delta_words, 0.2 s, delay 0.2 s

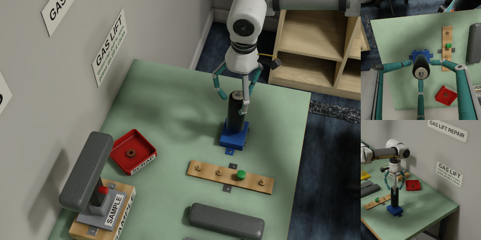R 122 985 790, 0 100 0, -78 0 -62, 60, tips 0 -36 199, 32 19 200, -32 18 200. Camera 1160, -3 80 59, 100 3 0

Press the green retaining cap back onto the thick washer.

R right 1 up 24 open 1t500499501i500500500m499500500
